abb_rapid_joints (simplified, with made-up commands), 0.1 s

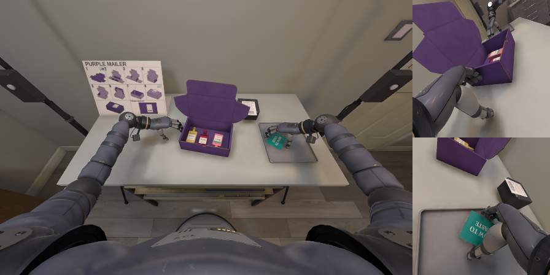R joints 27 52 -26 74 89 -66 -56, 533 -375 314, -5 6 -100, 61 79 2, 96, tips 15 -10 124, 21 104 125, 4 104 125, -13 105 122, -27 102 104. L joints 29 30 -22 73 91 -71 -69, 561 172 332, 4 -38 -92, -31 88 -37, 77, tips 15 -1 124, 21 -93 125, 4 -93 125, -12 -94 121, -28 -95 107. Torso joints 743. Base. Head 0 54. Camera 123 0 920, 58 0 -81, 0 -100 0
T_ROB_R: MoveAbsJ [26.5,51.6,-26.4,74.4,89.3,-65.8,-56.2], v10, fine, tool0;
T_ROB_R: g_MoveTo 96.0;
T_ROB_R: Set_thumb [14.9,-9.7,123.5];
T_ROB_R: Set_index [21.3,103.7,124.9];
T_ROB_R: Set_middle [3.9,104.0,125.3];
T_ROB_R: Set_ring [-12.7,104.5,121.9];
T_ROB_R: Set_little [-27.5,101.7,103.7];
T_ROB_L: MoveAbsJ [29.0,29.5,-21.9,72.9,91.3,-71.1,-69.1], v10, fine, tool0;
T_ROB_L: g_MoveTo 77.5;
T_ROB_L: Set_thumb [14.5,-0.6,124.5];
T_ROB_L: Set_index [20.8,-93.1,125.0];
T_ROB_L: Set_middle [3.7,-93.1,125.1];
T_ROB_L: Set_ring [-12.2,-94.3,121.1];
T_ROB_L: Set_little [-27.6,-94.9,107.1];
Set_torso [743.3];
Set_base [0.0,0.0,0.0];
Set_head [0.0,54.5];

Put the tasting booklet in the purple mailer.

T_ROB_R: MoveAbsJ [26.6,51.6,-26.4,74.4,89.2,-65.8,-56.1], v10, fine, tool0;
T_ROB_R: g_MoveTo 85.6;
T_ROB_R: Set_thumb [14.9,-1.7,124.5];
T_ROB_R: Set_index [21.3,96.7,125.9];
T_ROB_R: Set_middle [3.9,99.0,125.3];
T_ROB_R: Set_ring [-12.7,100.5,121.9];
T_ROB_R: Set_little [-27.5,97.7,105.7];
T_ROB_L: Set_thumb [14.2,-0.1,124.5];
T_ROB_L: Set_index [20.8,-93.1,124.9];
T_ROB_L: Set_middle [3.6,-92.8,125.1];
T_ROB_L: Set_little [-27.6,-95.0,107.2];
Set_head [-0.1,54.4];
